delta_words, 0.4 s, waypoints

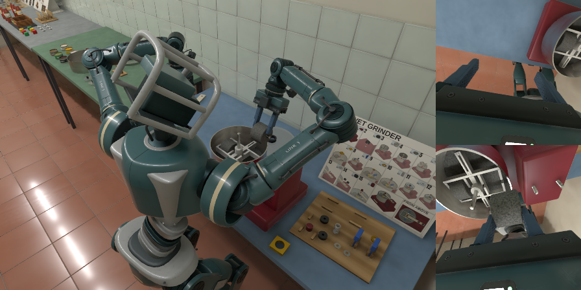R 134 623 824, -28 92 -26, 68 -1 -74, 50. L -166 599 1028, -1 100 0, 68 0 -74, 110. Base. Camera 952, -2 65 76, 100 4 0

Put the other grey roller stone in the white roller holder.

R left 40 down 60 away 21 tipaway 0 close 10 L near 1 B500500500
